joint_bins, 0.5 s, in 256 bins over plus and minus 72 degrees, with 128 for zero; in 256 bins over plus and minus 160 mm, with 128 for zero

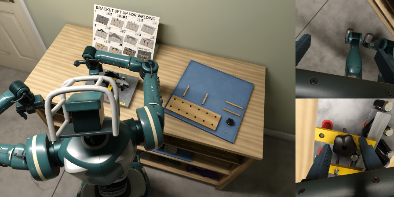R joints 88 18 -82 81 -93 97 -20, 503 -48 118, 0 0 -100, 99 -11 0, 47. L joints 102 70 -90 127 -79 97 -122, 347 269 156, 0 0 -100, 0 -100 0, 110. Torso joints 374. Base. Camera -363 -70 1200, 52 -17 -84, -29 -96 1

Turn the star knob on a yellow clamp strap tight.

129 128 127 128 129 127 26 108 128 128 128 128 128 128 128 255 128 128 128 128
